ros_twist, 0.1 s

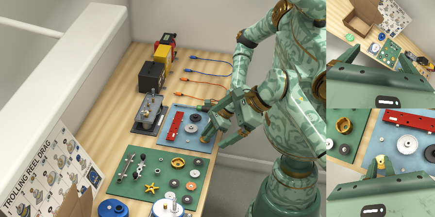R 327 -181 37, 56 9 -82, 16 -99 0, 21. L 391 306 518, 66 -17 -73, -2 -98 21, 110. Base. Camera 636 1298 1396, -7 -77 -63, -99 10 -1

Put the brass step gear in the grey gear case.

right_twist: {linear: {x: 0.000, y: 0.000, z: 0.000}, angular: {x: 0.00, y: 0.00, z: 0.00}}
right_gripper: {position: 0.000}
left_twist: {linear: {x: 0.000, y: 0.000, z: 0.000}, angular: {x: 0.00, y: 0.00, z: 0.00}}
left_gripper: {position: 0.110}
cmd_vel: {linear: {x: 0.000, y: 0.000}, angular: {z: 0.00}}
